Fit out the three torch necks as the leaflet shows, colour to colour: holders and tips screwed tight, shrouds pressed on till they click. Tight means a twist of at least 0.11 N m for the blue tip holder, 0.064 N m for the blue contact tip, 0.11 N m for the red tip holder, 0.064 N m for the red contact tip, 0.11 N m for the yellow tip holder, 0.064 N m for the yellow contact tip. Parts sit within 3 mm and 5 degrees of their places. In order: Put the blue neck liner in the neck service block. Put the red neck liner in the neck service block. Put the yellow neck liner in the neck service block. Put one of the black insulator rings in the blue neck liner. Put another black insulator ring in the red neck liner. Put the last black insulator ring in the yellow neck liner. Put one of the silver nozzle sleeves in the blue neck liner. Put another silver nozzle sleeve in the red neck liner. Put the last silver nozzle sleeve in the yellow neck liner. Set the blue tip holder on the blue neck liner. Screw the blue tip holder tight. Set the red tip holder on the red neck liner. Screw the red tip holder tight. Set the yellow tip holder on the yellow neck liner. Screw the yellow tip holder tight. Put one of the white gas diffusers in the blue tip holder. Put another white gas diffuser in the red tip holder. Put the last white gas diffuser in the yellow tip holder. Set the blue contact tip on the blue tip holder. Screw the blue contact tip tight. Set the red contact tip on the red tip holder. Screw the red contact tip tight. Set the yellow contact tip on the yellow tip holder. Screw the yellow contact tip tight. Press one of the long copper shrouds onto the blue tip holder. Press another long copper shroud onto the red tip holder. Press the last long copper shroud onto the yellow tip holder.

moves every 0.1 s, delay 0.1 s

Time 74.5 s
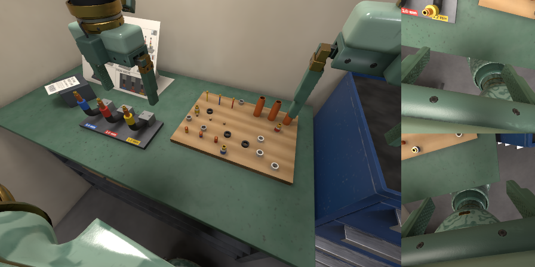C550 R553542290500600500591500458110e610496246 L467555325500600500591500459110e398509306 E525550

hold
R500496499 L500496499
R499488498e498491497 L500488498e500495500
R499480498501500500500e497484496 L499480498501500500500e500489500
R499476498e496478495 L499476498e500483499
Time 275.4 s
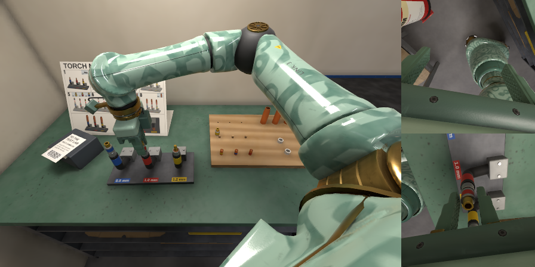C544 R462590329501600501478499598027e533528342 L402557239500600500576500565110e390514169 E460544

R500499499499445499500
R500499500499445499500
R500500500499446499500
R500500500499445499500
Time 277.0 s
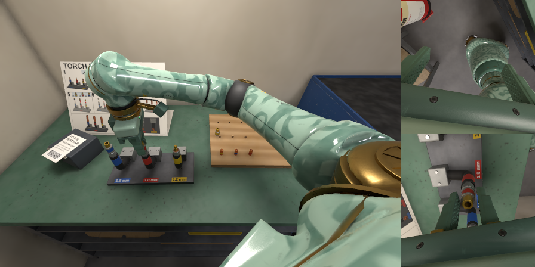C544 R462590329501600501516500401027e530556341 L402557239500600500576500565110e390514169 E460544

R500499499499465499500
R501499499500487500473
R501499500501517501500
R501500501501542501500
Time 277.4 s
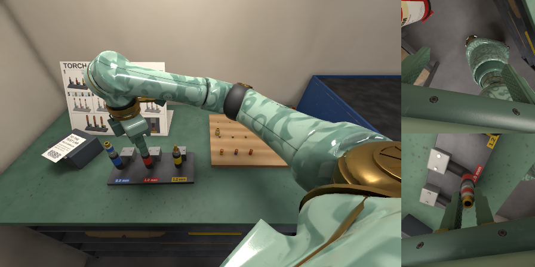C544 R462590329501600501560500420019e529558340 L402557239500600500576500565110e390514169 E460544

R501500501501555501500
R501500500501557500500
R501500500502556500500
R502500500502556500500
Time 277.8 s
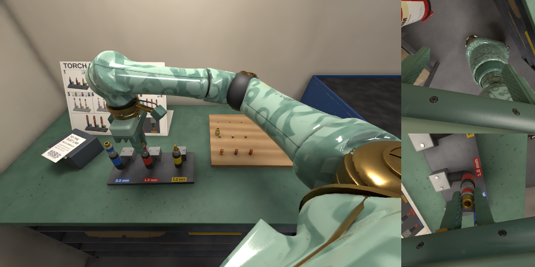C544 R462590329501600500489500401019e531551342 L402557239500600500576500565110e390514169 E460544

R502500499502557501500
R502500499502556501500
R501500498502556500500
R501500498501557500500
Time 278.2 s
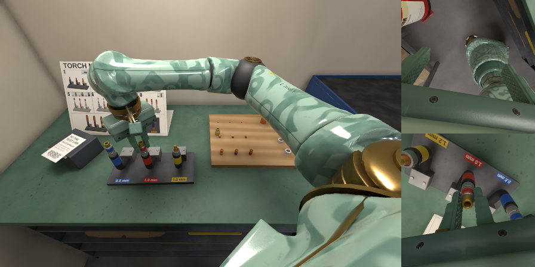C544 R462590329500600501421500439019e533544343 L402557239500600500576500565110e390514169 E460544

R501500498501556500500e500486500
R501500498501556500500
R501500498501556500500
R500500498501556500500
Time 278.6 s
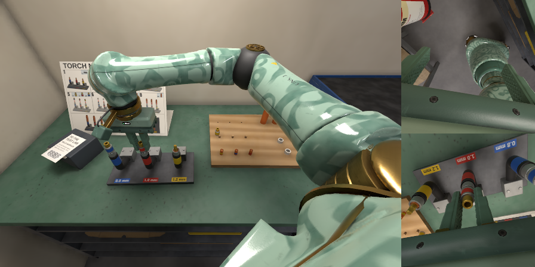C544 R462590329501600501401500514019e533538343 L402557239500600500576500565110e389514169 E460544

R500500498501556500500
R500500498501556501500
R499500498501557501500
R499500498501557501500
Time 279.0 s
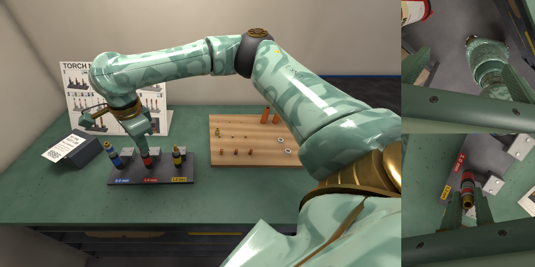C544 R462590329501600501433500574019e533530343 L402557239500600500576500565110e389514169 E460544

R499500499501557501500
R499500499501556501500
R499500499502556501500
R499500500502557501500
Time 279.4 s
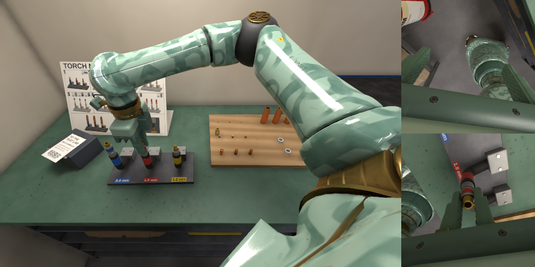C544 R462590329502600500517500599019e532523341 L402557239500600500576500565110e389514169 E460544

R499500500502556501500
R499500501503556501500
R499500501503556500500
R500500501502556500500
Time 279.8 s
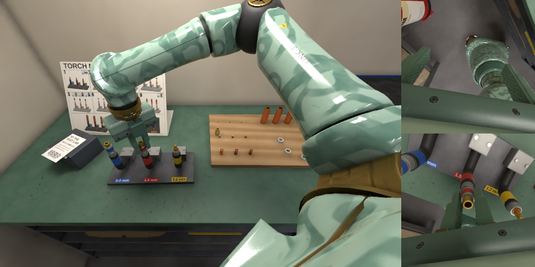C544 R462590329501600500583499556019e531516339 L402557239500600500576500565110e389514169 E460544

R500500501502557500500
R500500501502557500500e495487493
R501500501502556500500
R501500501502551500500
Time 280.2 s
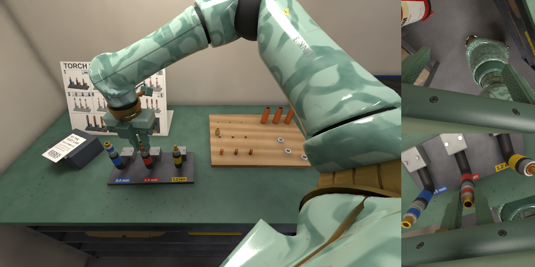C544 R462590329501600500599499489019e529510336 L402557239500600500576500565110e390514169 E460544

R501500501502532499500
R502500501501513499500
hold
hold
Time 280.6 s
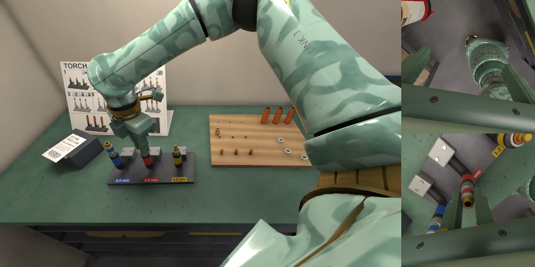C544 R462590329501600501582500443019e527506333 L402557239500600500576500565110e390514169 E460544

R501500500500500500500
hold
hold
hold
R501500500500500500500
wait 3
R501500500500496500510
R501500500499477499509
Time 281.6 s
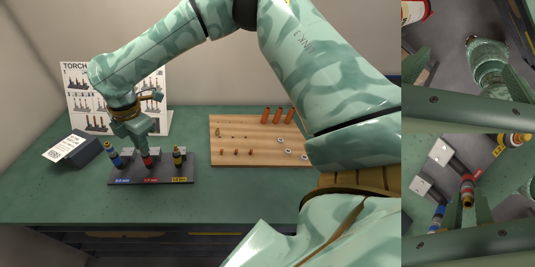C544 R462590329501600501582500443021e527505333 L402557239500600500576500565110e390514169 E460544

R501499501499456499500
R501499501499445499500
R501500500499444499500
R500500499499443499500
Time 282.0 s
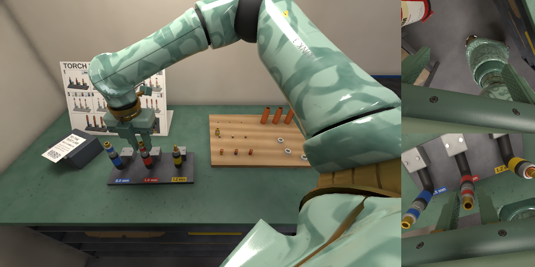C544 R462590329501600501600499501028e529511336 L402557239500600500576500565110e390514169 E460544

R500500500498443499500
R500500500498444499500
R500500500499444500500
R500500499499443500500
